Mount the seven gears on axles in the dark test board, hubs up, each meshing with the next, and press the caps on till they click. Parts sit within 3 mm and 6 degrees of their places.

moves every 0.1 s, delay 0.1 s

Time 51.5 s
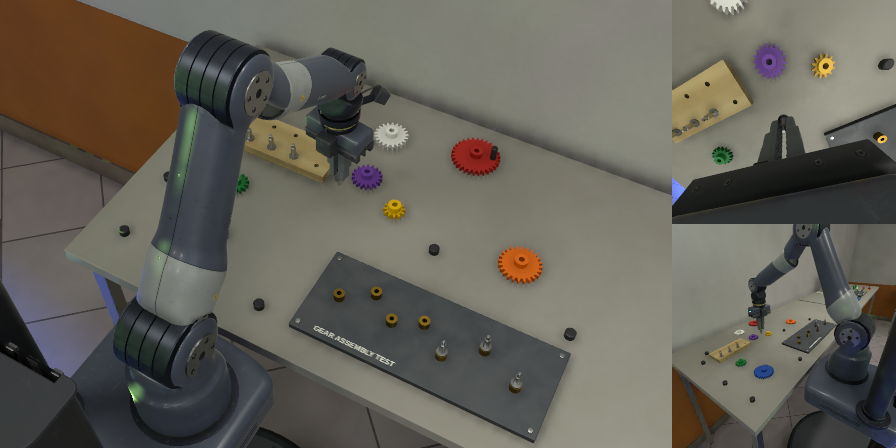C551 R501773490500600501577501436009e464663433

R526497450499502500500
R527498449500502499500
R527500449500503499500
R527501449
R527502450499502500500
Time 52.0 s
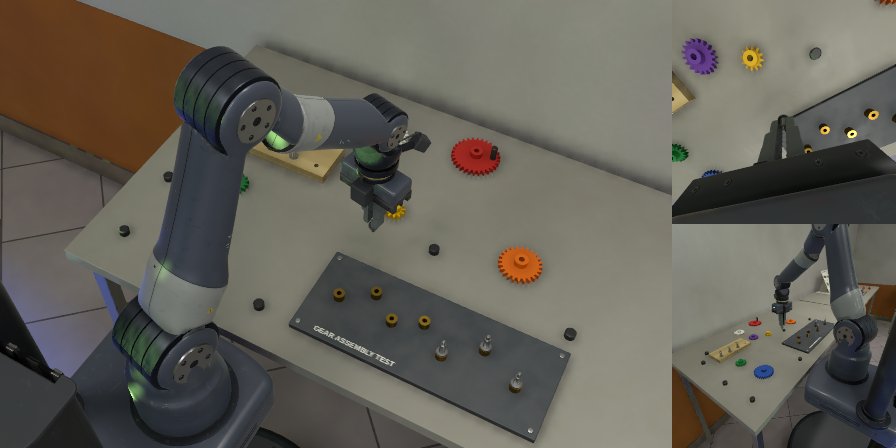C551 R517772460500600501574501433009e467658420

R527504449499502500500
R526505450499502499500
R524506453499502499500
R522508459499502500500
R517510467499502500500
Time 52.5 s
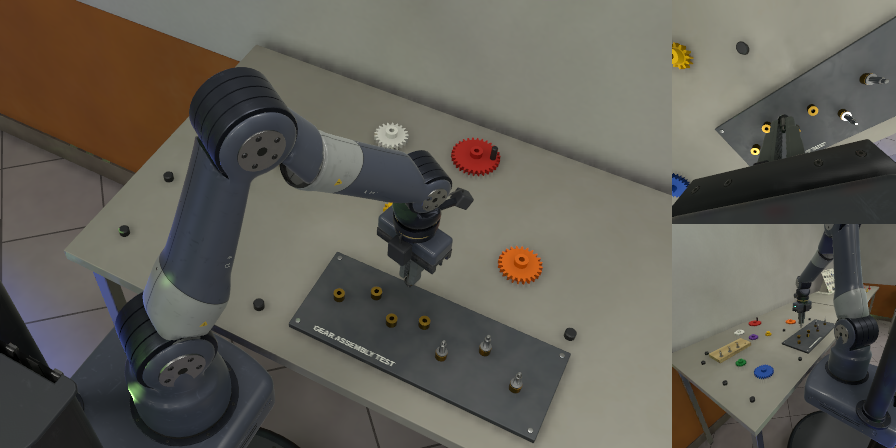C551 R528775437500600500572500430009e473658411

R514511474
R508510484
R504508492
R502504497
R501502499
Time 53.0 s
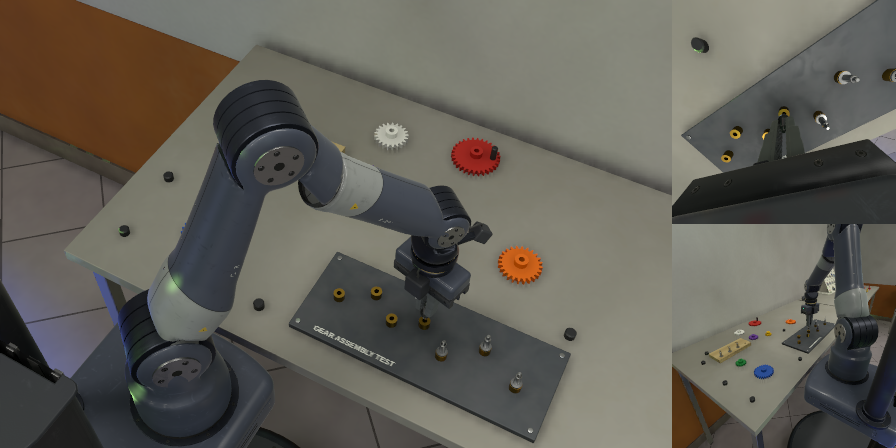C551 R532780429500600500571500430009e477660409

hold
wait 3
R499500500
R499500501
R499500501
hold
